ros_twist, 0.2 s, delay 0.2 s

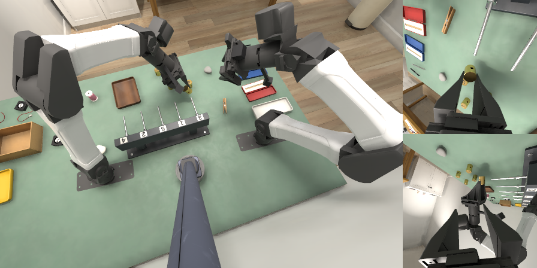R 256 -177 192, 53 64 -56, -85 37 -38, 55. L 304 -52 77, 2 -47 -88, -13 88 -46, 24. Camera -105 -14 619, 36 -9 -93, -24 -97 0

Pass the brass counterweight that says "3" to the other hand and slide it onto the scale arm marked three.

right_twist: {linear: {x: 0.000, y: 0.000, z: 0.000}, angular: {x: 0.00, y: 0.00, z: 0.00}}
right_gripper: {position: 0.055}
left_twist: {linear: {x: -0.022, y: -0.006, z: 0.004}, angular: {x: -0.01, y: -0.04, z: 0.02}}
left_gripper: {position: 0.014}
